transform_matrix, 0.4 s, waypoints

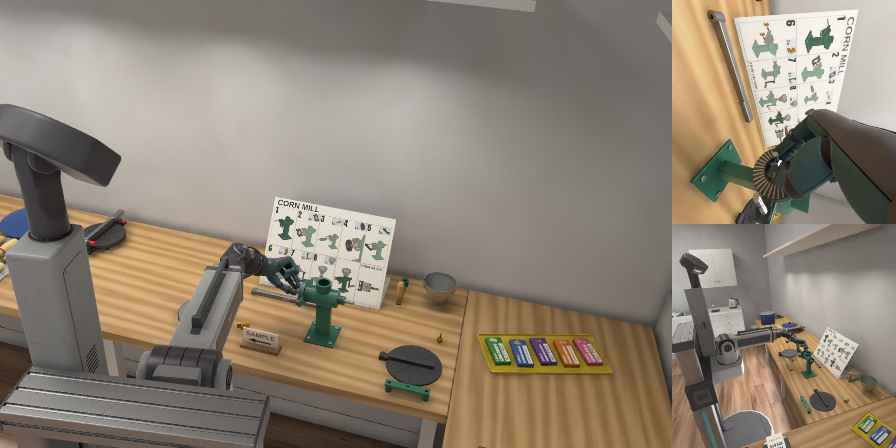R 627 -134 156, -12 -73 -67, 99 -16 0, 13, tips 16 30 121, 23 58 122, 8 59 123, -8 29 65, -17 31 57. Base. Camera -878 -368 1285, 86 7 -51, 11 -99 5
matrix: 0.108 0.987 -0.115 0.627 0.663 -0.158 -0.732 -0.134 -0.741 0.003 -0.672 0.156; gripper: 0.013; thumb: 0.016 0.030 0.121; index: 0.023 0.058 0.122; middle: 0.008 0.059 0.123; ring: -0.008 0.029 0.065; little: -0.017 0.031 0.057
base: 0.000 0.000 0.000

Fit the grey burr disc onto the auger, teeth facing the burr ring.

matrix: 0.108 0.987 -0.115 0.627 0.663 -0.158 -0.732 -0.132 -0.741 0.003 -0.672 0.156; gripper: 0.048; thumb: 0.015 0.014 0.122; index: 0.024 0.078 0.123; middle: 0.007 0.079 0.123; ring: -0.009 0.031 0.074; little: -0.017 0.031 0.068
